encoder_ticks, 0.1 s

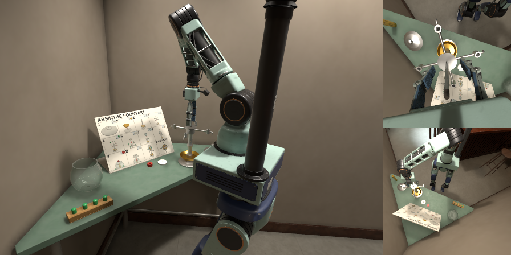R joints -1 41 -53 106 40 53 93, 404 -296 259, 0 0 -100, -29 96 0, 76. Torso joints 412. Base. Camera -226 706 658, 50 -80 -35, -84 -54 5
2036,2512,1451,3257,2505,2655,3102,76,412,0,0,2048

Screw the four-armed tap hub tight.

2082,2480,1518,3259,2451,2626,2862,76,412,0,0,2048
